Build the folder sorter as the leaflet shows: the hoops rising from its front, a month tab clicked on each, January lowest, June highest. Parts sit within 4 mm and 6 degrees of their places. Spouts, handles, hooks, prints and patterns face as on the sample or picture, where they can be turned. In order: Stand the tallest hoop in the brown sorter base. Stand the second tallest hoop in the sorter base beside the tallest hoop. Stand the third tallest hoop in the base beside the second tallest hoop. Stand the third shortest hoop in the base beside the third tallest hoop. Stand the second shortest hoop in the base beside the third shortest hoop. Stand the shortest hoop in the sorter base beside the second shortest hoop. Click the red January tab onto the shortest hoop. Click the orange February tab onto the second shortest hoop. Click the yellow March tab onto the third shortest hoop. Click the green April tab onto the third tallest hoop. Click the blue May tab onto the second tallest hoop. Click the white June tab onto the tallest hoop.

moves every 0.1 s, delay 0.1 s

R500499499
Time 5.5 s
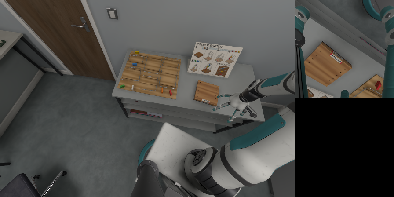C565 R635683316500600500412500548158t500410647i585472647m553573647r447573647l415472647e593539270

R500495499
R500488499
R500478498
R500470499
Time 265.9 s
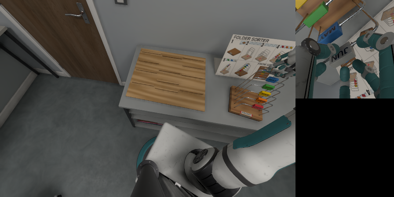C565 R677626348508598520533478592031t500473646i541487647m513518647r487518647l459487647e599541269

R500498499
R499495499
R499491498
R498486497
R493481494
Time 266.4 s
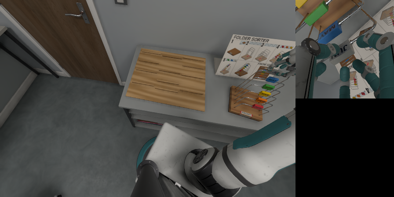C565 R677622348508598520533478592031t500473646i541487647m513518647r487518647l459487647e598540268

R485476491
R473471488
R462469485
R453470483
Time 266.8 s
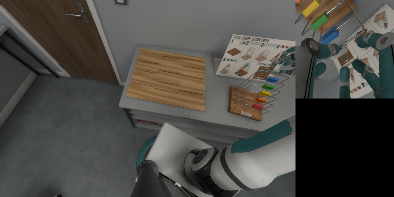C565 R666611343508597521533478592031t500473646i541487647m513518647r487518647l459487647e588533261

R449473483
R453476484
R460480486
R472486490
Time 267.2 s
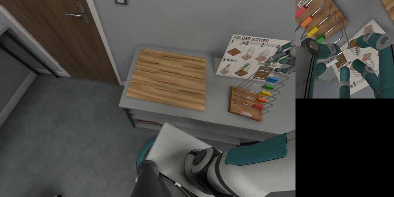C565 R646601337509597521533477592031t500473646i541487647m513518647r487518647l459487647e573526249

R484491494
R493495497
hold
hold
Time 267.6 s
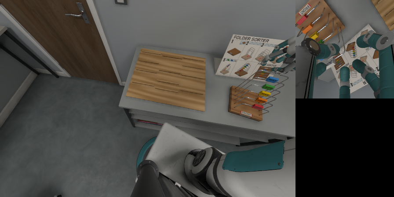C565 R642598335508598520533478592031t500473646i541487647m513518647r487518647l459487647e570525246

hold
hold
hold
hold
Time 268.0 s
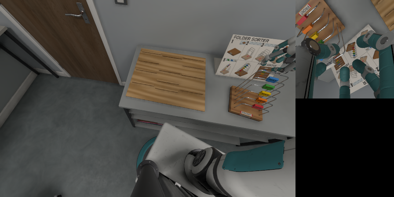C565 R642598335508598520533478592031t500473646i541487647m513518647r487518647l459487647e570525246

hold
hold
hold
hold
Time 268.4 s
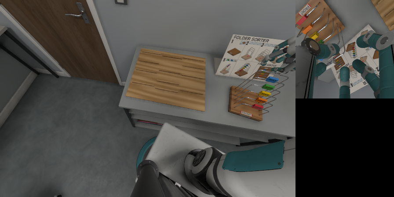C565 R642598335508598520533478592031t500473646i541487647m513518647r487518647l459487647e570525246

done
